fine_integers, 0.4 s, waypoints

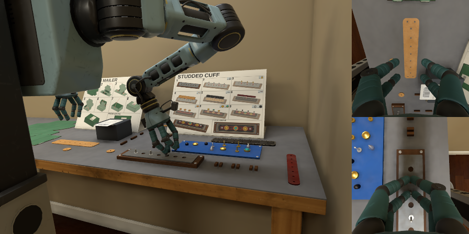R 301 -222 46, -2 -42 -91, -100 5 0, 0, tips 19 -7 130, 19 6 130, -19 10 131, -19 -7 131. L 397 272 125, 0 0 -100, 100 -6 0, 43, tips 19 29 131, 19 -29 131, -19 -29 131, -19 30 131. Base. Camera -368 -504 293, 91 35 -20, 35 -94 -6
30062,-22213,4567,19207,-20286,4258,0,1857,-703,13016,1857,627,13024,-1857,973,13121,-1857,-707,13116,39748,27232,12507,22811,21520,-1,4251,1857,2934,13118,1857,-2938,13098,-1857,-2938,13098,-1857,2951,13093,0,0,0

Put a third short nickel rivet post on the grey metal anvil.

30081,-22196,3891,19216,-20286,4254,0,1857,-537,13015,1857,344,12895,-1857,460,12863,-1857,-195,12890,39745,27231,12509,22808,21517,-5,4295,1857,2957,13122,1857,-2996,13140,-1857,-2996,13139,-1857,3005,13135,1,0,0
